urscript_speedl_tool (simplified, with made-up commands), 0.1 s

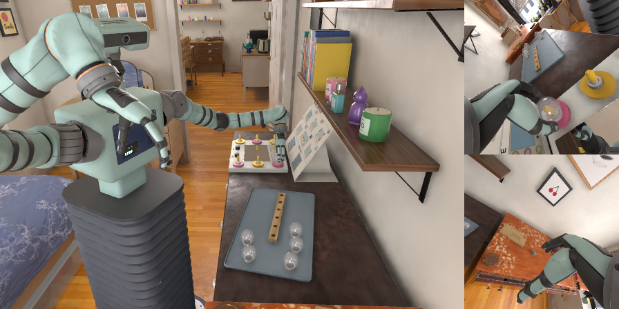R -154 219 463, 0 100 0, 88 0 -48, 81, tips 13 -10 103, 18 89 104, 3 90 105. L 206 642 1305, 0 100 -1, -5 1 100, 46, tips 12 -10 104, 18 -70 105, 3 -67 105. Base. Camera 713, -1 43 90, 100 2 0

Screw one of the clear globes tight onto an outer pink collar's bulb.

right: speedl(in_tool([0.000, 0.000, 0.000, 0.00, 0.00, 0.00]), a=5)
right: rq_move(0)
right: set_thumb([0.000, 0.000, 0.000])
right: set_index([0.000, 0.000, 0.000])
right: set_middle([0.000, 0.000, 0.000])
left: speedl(in_tool([0.004, -0.001, -0.027, 0.00, 0.00, 0.00]), a=5)
left: rq_move(40)
left: set_thumb([0.001, 0.048, 0.000])
left: set_index([0.000, -0.058, 0.000])
left: set_middle([0.000, -0.049, 0.000])
set_base([0.000, 0.000, 0.00])
